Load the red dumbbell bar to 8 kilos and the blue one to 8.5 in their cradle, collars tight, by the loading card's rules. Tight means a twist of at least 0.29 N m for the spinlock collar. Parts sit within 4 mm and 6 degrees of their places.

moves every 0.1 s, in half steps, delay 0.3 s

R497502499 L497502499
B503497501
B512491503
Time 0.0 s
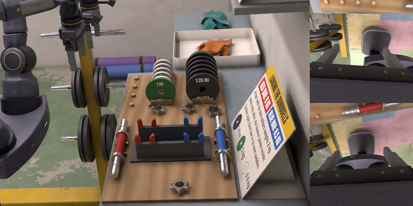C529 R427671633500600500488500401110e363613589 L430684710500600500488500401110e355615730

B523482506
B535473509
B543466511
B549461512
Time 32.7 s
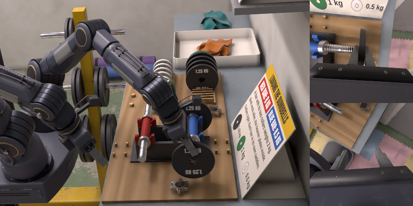C529 R450697534537590524553501415069e357618542 L518721568543590498495500400013e443645625

L500492560
L498494563
L499492565
L500494558
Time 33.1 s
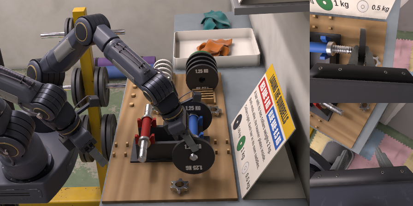C529 R450697534537590524553501415069e357618542 L518721574543590498495500400013e443641629

L499494547
L500500536502500499510
L498500519499500498506
L497498508
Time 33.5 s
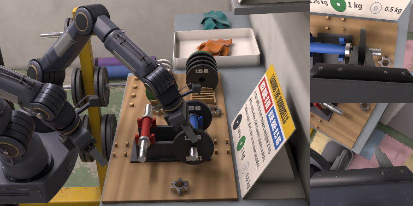C529 R450697534537590524553501415069e357618542 L519721586543590498495500400013e442636637

L495496504500500500500
L495504503
hold
hold
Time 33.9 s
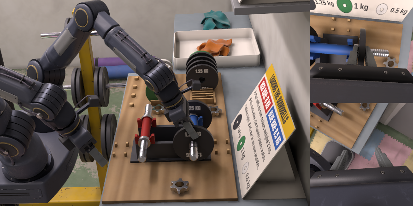C529 R450697534537590524553501415069e358618542 L519722591544590497495499400017e442634640

hold
hold
hold
hold
L498502505
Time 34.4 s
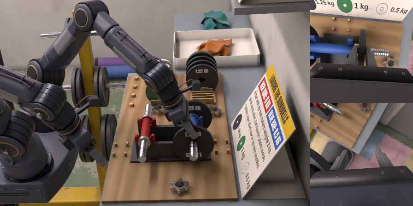C529 R450697534537590524553501415069e358618542 L519721591544590498495500400019e442635640

hold
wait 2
L499478503
L499452503
L499424503
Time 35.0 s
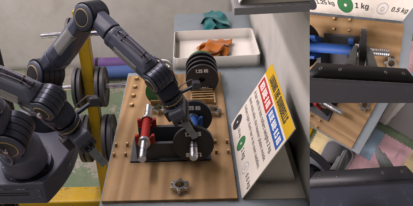C529 R450697534537590524553500415069e358618542 L519722591544590498495500400019e442634640

L497416508500500500510
L500428540
L504452576
L508484612
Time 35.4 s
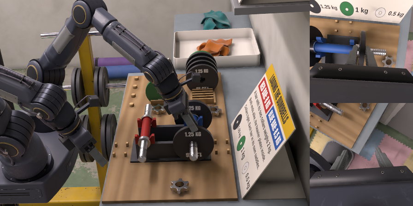C529 R450697534537590524553501415069e358618542 L519713591544590498495500400019e440632642

L509502627
L509512632
L509512632
L510514633
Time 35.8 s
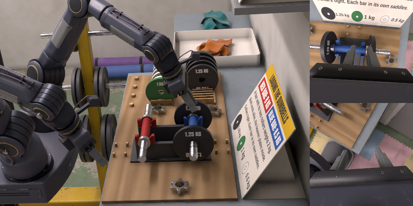C529 R450697534537590524553501415069e358618542 L520702601544590498495500400029e436626653

L509514632
L509514632
L509512636
L509514636
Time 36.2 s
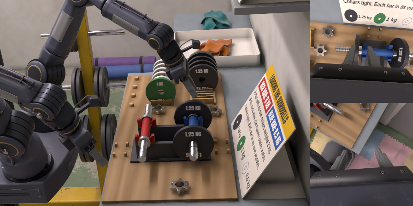C529 R450697534537590524553501415069e358618542 L522705632544590498495500400029e433623669

L510512633
L509514632
L510512633
L510512633
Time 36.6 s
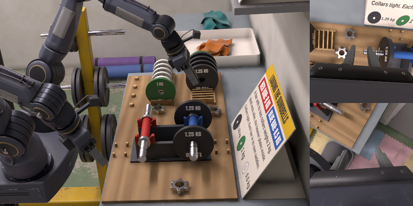C529 R450697534537590524553501415069e358618542 L524707659544590498495500400029e431623682

L509514632
L508514621
L507512606
L505510582
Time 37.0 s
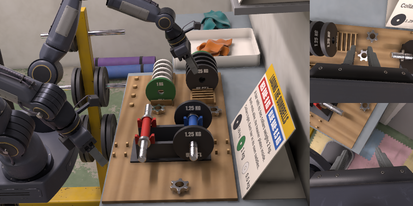C529 R450697534537590524553500415069e358618542 L527709686544590498495500400029e430626693

L502510555
L500508527
hold
L498500501
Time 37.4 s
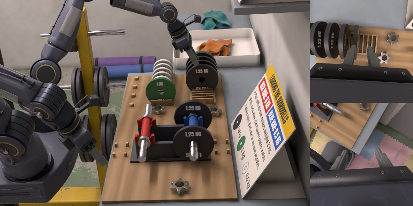C529 R450697534537590523553500415069e358618542 L529712708544590497495500400029e431630701

hold
hold
hold
L499500498
L498500496
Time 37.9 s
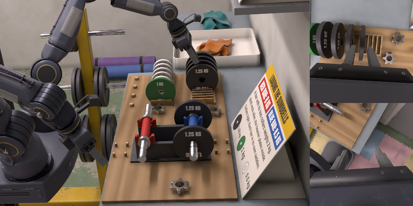C529 R450697534537590523553500415069e358618542 L529713712544590498495500400029e431631703

L498500496
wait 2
L505516497
L513532496
L521548497
